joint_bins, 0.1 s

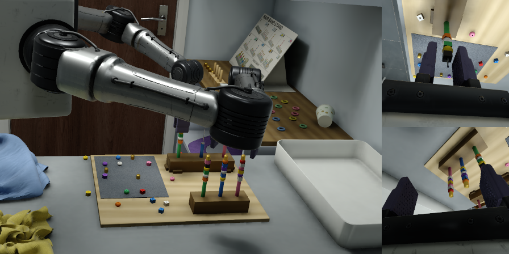R joints 84 45 -93 110 83 -84 20, 491 -199 246, 0 0 -100, -70 71 0, 94. L joints 76 34 -96 102 75 -79 -120, 491 130 158, 0 0 -100, -18 -98 0, 26. Torso joints 410. Base. Camera -179 -1295 831, 41 82 -39, 91 -40 11

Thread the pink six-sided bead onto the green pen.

128 128 128 128 128 128 128 255 128 128 128 128 128 128 128 72 128 128 128 128
